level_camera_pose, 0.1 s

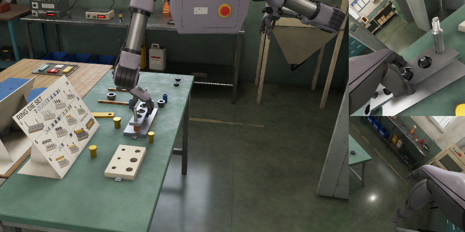R 506 493 1837, 0 100 0, -10 0 100, 96, tips 15 -12 123, 26 105 124, 5 106 125, -16 106 122, -40 102 103. L -151 811 1495, -4 100 -3, -98 -3 20, 47, tips 15 -15 124, 23 -78 125, 5 -75 125, -14 -78 122, -35 -79 109. Base. Camera 869, 1 48 88, 100 -2 0
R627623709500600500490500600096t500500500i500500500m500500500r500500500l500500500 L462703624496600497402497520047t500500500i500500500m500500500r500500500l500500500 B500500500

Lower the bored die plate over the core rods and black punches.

L462702624496600497402497520032t501467491i499518496m500505499r500504499l498505501
